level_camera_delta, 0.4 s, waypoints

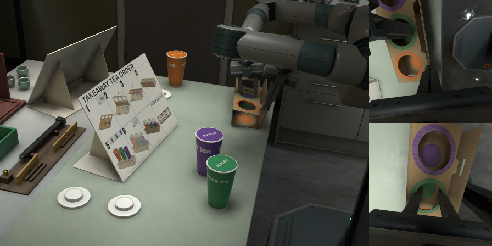R 309 870 1730, 17 99 -3, 97 -17 -15, 45. L 358 833 1607, -23 97 4, 96 24 -14, 2. Base. Camera 1712, 2 50 87, 100 -5 0

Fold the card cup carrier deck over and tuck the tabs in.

R503502499500500494509 L500507500499500498498 B500501500
